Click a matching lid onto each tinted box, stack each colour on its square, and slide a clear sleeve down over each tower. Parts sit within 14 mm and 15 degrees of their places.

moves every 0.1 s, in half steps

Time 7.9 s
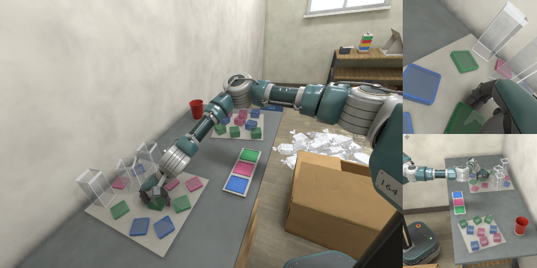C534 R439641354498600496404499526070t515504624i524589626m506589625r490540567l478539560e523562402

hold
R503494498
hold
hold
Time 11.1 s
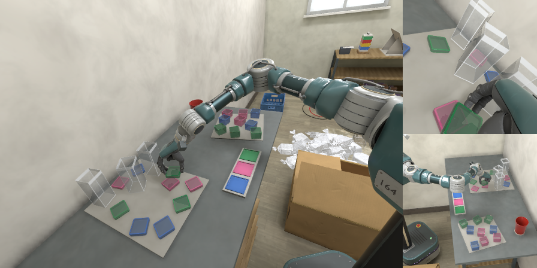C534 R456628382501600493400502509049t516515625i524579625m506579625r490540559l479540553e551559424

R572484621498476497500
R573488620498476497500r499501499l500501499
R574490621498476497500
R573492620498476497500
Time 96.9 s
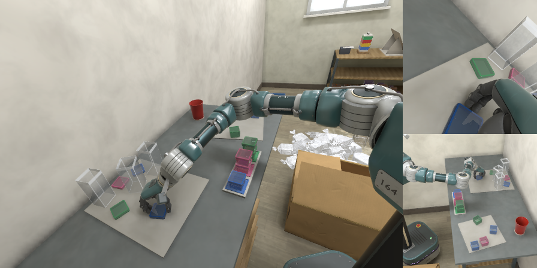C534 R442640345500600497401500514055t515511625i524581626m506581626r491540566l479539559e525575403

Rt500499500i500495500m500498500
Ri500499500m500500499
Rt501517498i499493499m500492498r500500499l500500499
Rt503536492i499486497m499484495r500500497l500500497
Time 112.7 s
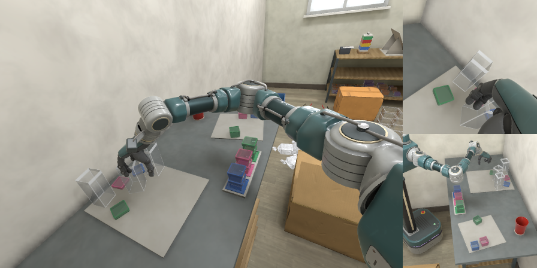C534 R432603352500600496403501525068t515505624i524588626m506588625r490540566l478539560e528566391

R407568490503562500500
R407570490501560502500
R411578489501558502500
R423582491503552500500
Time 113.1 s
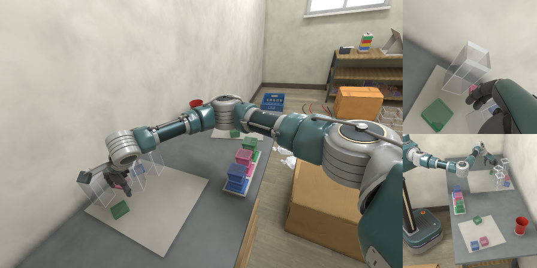C534 R413618350498600497422500563068t515505624i524588626m506588625r490540566l478539560e507571378

R438584493503542500500
R463574497501526502500e458528451
R487560499501512502500e484518477
R500532500
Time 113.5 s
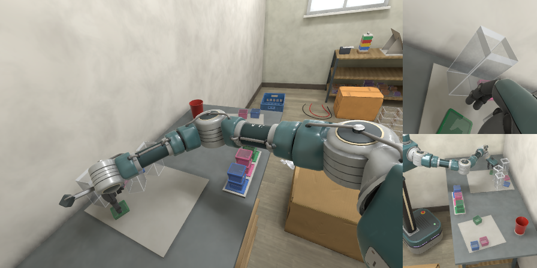C534 R404633349498600499436500577068t515505624i524588626m506588625r490540566l478539560e497576368

hold
hold
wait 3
R503498500
hold
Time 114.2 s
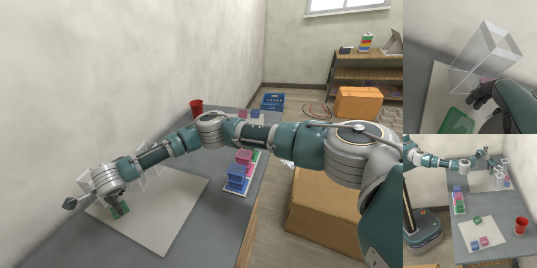C534 R404634350497600499437499577068t515505624i524588626m506588625r490540566l478539560e497577368

hold
hold
R502512499
R500526497
R500530497
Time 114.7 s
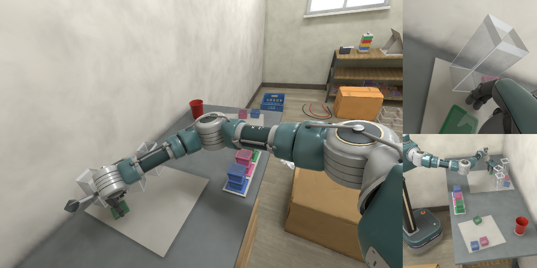C534 R404638350498600499437499577068t515505624i524588626m506588625r490540566l478539560e497578367

R500520497
hold
hold
hold
Rt500506500i500497500m500495500
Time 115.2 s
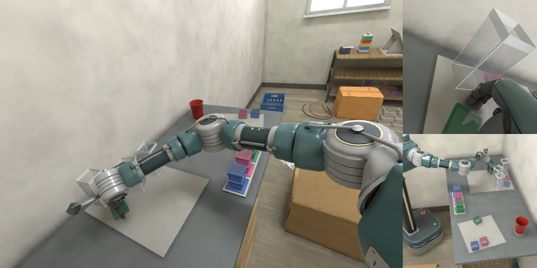C534 R404640350497600499436499577068t515505624i524588626m506588625r490540566l478539560e497579367

hold
Ri500497500m500495500
Rt499505500i500496500m500495500
Rt499504500m500495500
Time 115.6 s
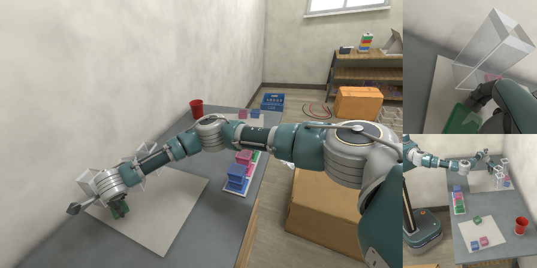C534 R404640350497600499436499577056t515512624i524584626m506582625r490540566l478539560e497579367

Rt500504500i500496500m500495500
Rt500499500i500496500m500500499
Ri500496500m500501500
Ri500495500
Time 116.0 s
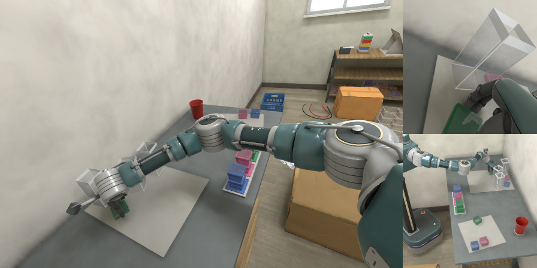C534 R404640350497600499437499577055t515511624i524580626m506581625r490540566l478539560e497579367

Rt500508500i499497500m500496500
Rt502527496i499489498m500488497r500500498l501501498
Rt504542488i498482496m499480494r500500497
R503484498t504545485i498478495m499479493l501500497
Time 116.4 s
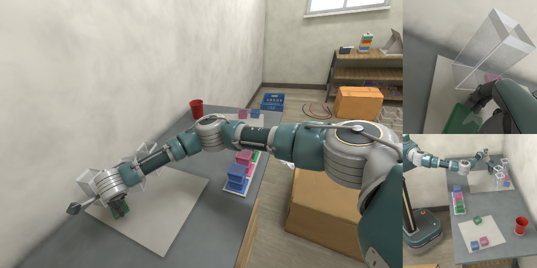C534 R404640350497600499437499577049t515515624i524579625m506579625r490540564l479540558e497579367

R503456498t504545484i498476494m499477493r500500497l501500497
R502418499i498475494r500500497
R500386497r500500497l500500498
R503374500r500500497l500500498e500450507
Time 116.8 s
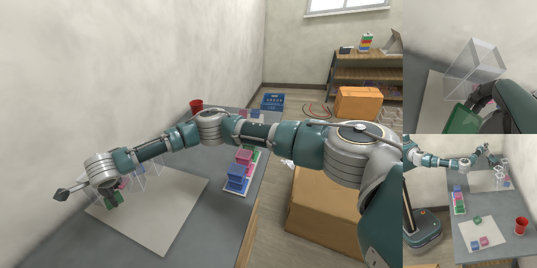C534 R404622349497600499437499577049t515515624i524579625m506579625r490540561l479539555e497574368

R510378503
R526394519499496498500r500501497l500501498
R551416540497488500500
R576442566497484500500
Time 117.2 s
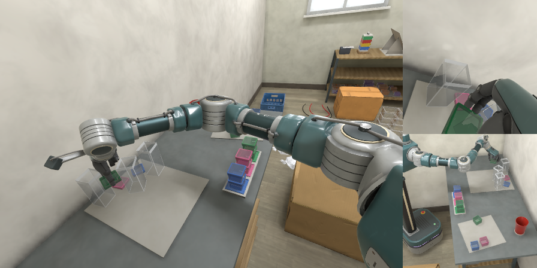C534 R410603355498600498433500574049t515515624i524579625m506579625r490541558l478540553e501566374

R596464584497480500500r500501498l500501498
R603482589496478501500
R606492589496476501500
R604502588497476500500r499502499l500501499
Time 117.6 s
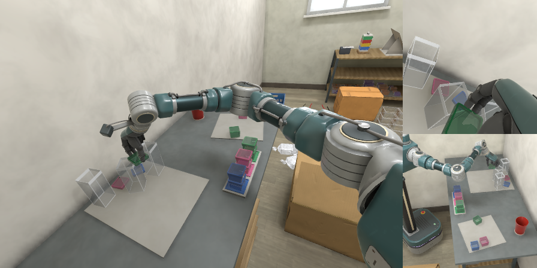C534 R431599374498600495422502563049t515515624i524579625m506579625r490542556l478541551e525565390

R606508589496478498500
R606512589496478498500
R604514590496478498500
R604518590497478500500e624486512
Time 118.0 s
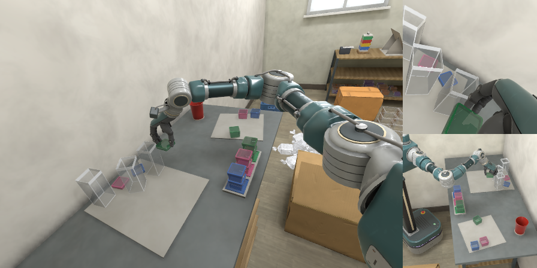C534 R452602393501600492413505549049t515515624i524579625m506579625r490543556l478542551e553562398

R603520589494478499500
R604522588494478499500
R604524588497478500500
R603526589499478498500e581502486
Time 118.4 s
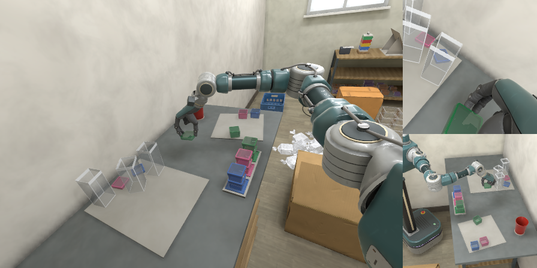C534 R473607411503599488407507535049t515515624i524579625m506579625r490543556l478542551e575559397

R603528589499476498500
R600530588496476498500
R603532589498478497500
R600534586498478497500
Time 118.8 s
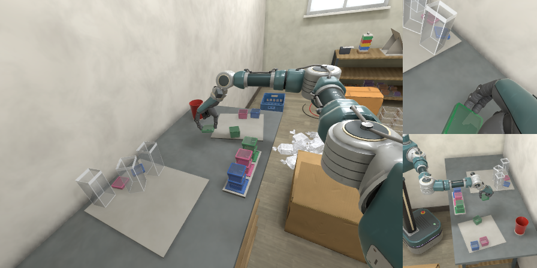C534 R494614430506599487402509520049t515515624i524579625m506579625r490543556l478542551e587561394

R600536586499476498500
R596536584499476498500
R594538580498478497500
R578536567499482496500
